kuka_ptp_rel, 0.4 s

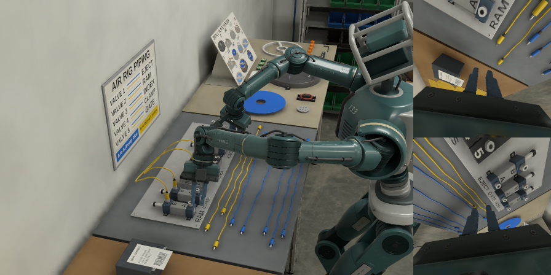R joints 105 5 -114 68 97 -96 -10, 538 -91 138, 5 -44 -90, 93 -32 21, 19. L joints 111 38 -123 78 89 -87 -41, 554 356 139, 3 41 -91, -97 -21 -12, 18. Torso joints 407. Base. Camera 146 1530 1129, 26 -81 -52, -96 -29 -2

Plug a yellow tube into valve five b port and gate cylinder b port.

R: PTP_REL {A1 -0.48, A2 0.96, A3 -7.56, A4 7.09, A5 -1.60, A6 -3.91, A7 -6.10}
L: PTP_REL {A1 -2.44, A2 -0.28, A3 -3.69, A4 8.45, A5 -9.69, A6 -5.88, A7 2.76}
